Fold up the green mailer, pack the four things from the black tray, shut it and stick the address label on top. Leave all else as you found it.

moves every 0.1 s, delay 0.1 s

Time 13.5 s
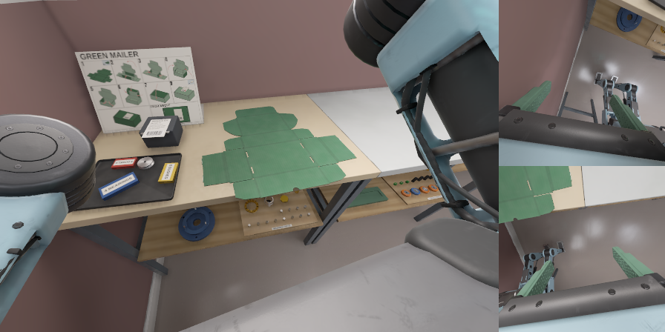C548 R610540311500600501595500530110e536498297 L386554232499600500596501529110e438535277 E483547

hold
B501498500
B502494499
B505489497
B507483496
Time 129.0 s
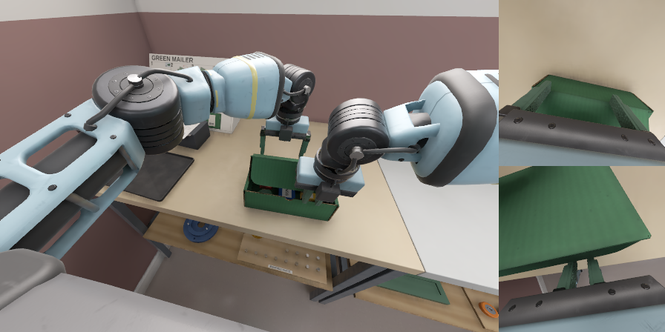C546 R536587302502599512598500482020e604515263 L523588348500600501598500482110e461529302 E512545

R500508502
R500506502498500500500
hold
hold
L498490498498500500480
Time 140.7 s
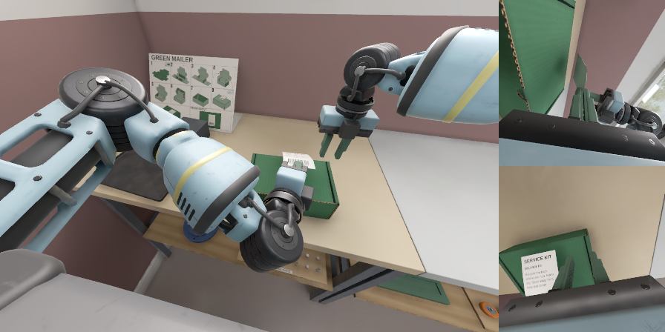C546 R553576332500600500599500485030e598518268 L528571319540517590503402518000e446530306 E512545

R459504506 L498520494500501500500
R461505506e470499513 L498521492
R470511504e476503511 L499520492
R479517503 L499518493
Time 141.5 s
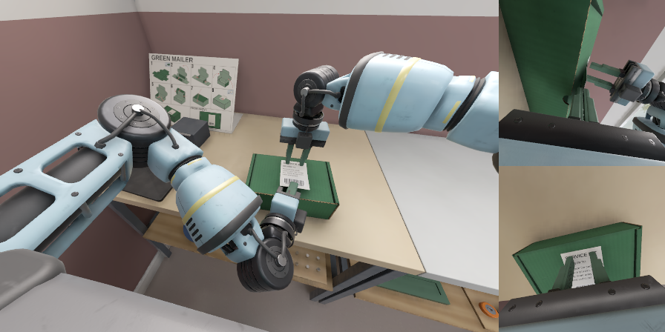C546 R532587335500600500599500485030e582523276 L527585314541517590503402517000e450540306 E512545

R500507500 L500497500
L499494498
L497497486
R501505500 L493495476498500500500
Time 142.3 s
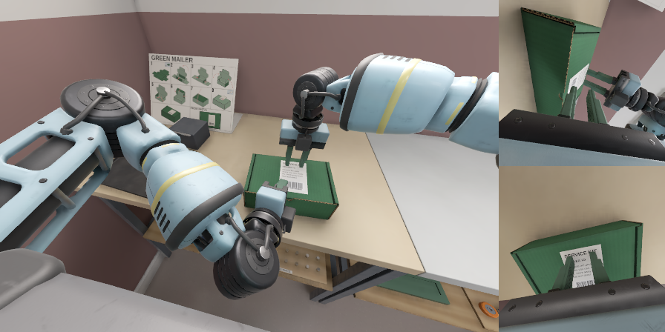C546 R531586332500600501599500485030e583523275 L517580311539534586505407535021e442534307 E512545

R496503475 L454488528490500501500
R498508489 L454489532492500501511
R500512497 L453493534495500501500
R500510500e500501500 L454495534498500501512
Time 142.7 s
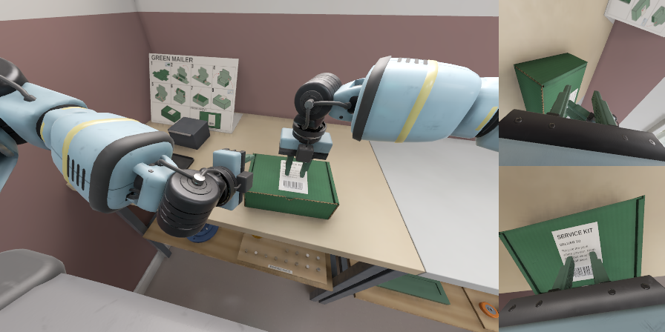C546 R530587324500600501599500485030e588521273 L496574324538547580507413549040e409524301 E512545

L454496534
R500504500 L455497534500500500508
R500497499 L460499531
R500489495 L467499525e473497476
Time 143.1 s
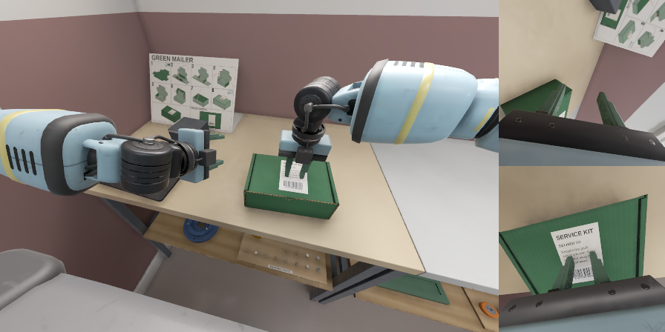C546 R530588324500600501599500485030e588521273 L474573340538548579507413550060e379527285 E512545

R497488481 L482498513e489491487
R495494468 L494498503e498496496
R497504475
R499510490
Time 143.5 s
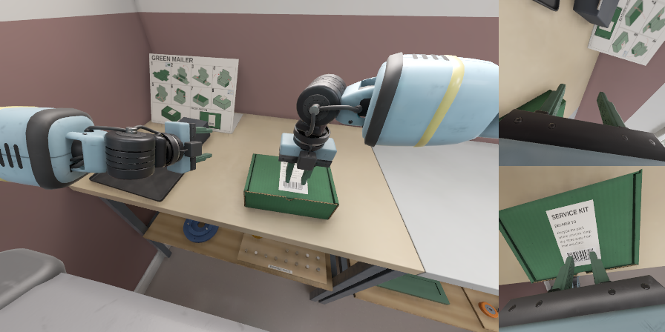C546 R529585315500600501599500485030e591518271 L469573343538548579507413549060e376525282 E512545

R499512497
R500509500
R500505500 L501500500
hold
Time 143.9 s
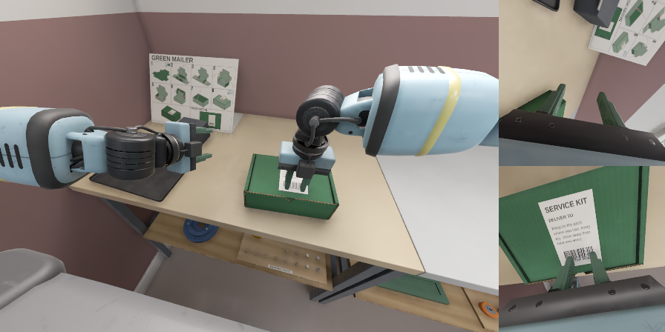C546 R529589313500600501599500485030e592519271 L469573343538548579507413550060e376525282 E512545

hold
hold
hold
R505486499
R512470498499500500508
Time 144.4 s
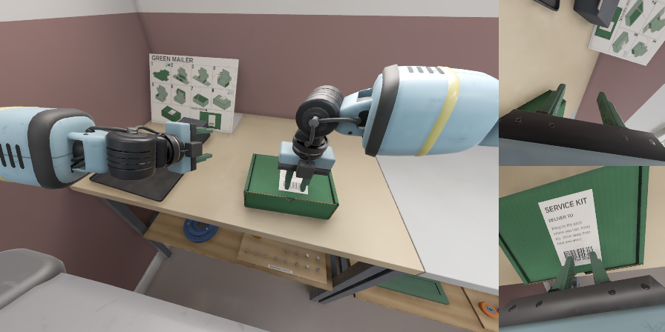C546 R529588313500600500599500485030e593518270 L469573343538548579507413550060e377525282 E512545

R529467496
R546475494500500500509e534490475
R557481492e540495470
R561485492500500500508e540500468
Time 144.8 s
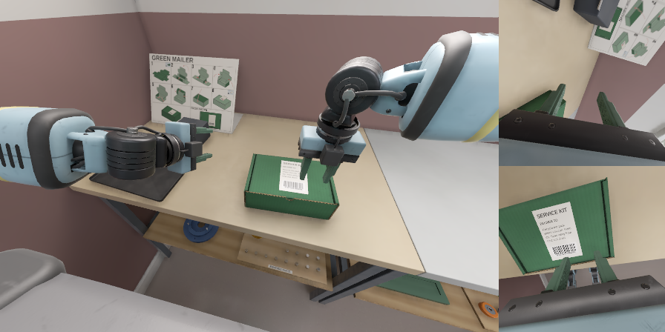C546 R544575311500600501599500485047e606514260 L469573343538548579507413550060e376525282 E512545

R562487492e537501466
R561487491500500500505e532502467
R555489492e526502470
R545491494
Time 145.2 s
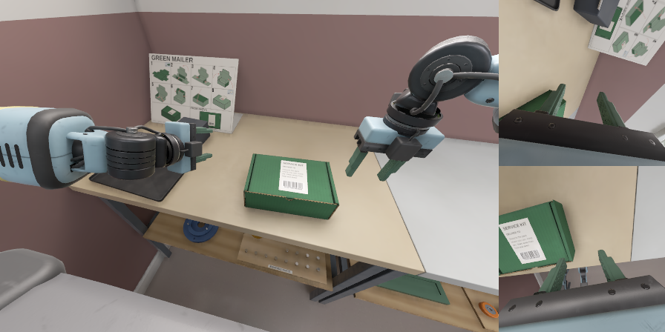C546 R568570308499600501599501485060e618514249 L469573343538548579507413550060e376525282 E512545

R526495496
hold
hold
hold
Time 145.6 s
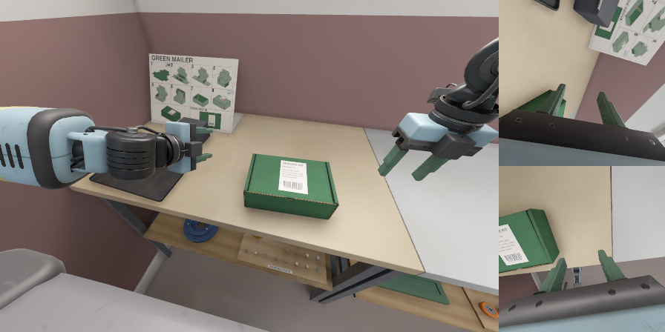C546 R580568306499600501599501485060e624515242 L469573343538548579507413550060e376525282 E512545

hold
hold
hold
hold
